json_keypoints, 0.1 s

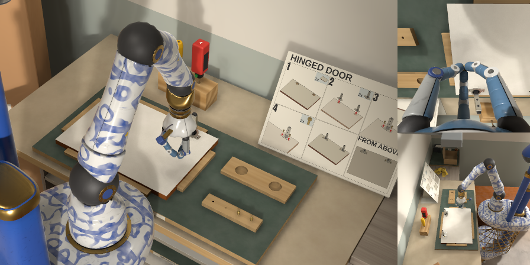R 409 49 101, 0 -1 -100, 37 93 -1, 4, tips 0 -8 146, 10 5 147, -9 5 146. Base. Camera -597 -817 1411, 57 46 -68, 65 -76 4
{"arm": {"points": [409.7, 50.1, 221.4, 404.7, 38.1, 101.5, 413.5, 60.6, 101.3], "thumb": [0.0, -8.4, 145.9], "index": [9.8, 5.2, 146.6], "middle": [-9.3, 5.4, 146.1]}, "base": [0.0, 0.0, 0.000]}

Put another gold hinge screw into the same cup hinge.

{"arm": {"points": [416.0, 110.7, 221.7, 411.8, 101.5, 101.7, 419.1, 120.2, 101.7], "thumb": [0.0, -3.4, 143.4], "index": [1.3, 1.6, 142.6], "middle": [-1.3, 1.7, 141.9]}}
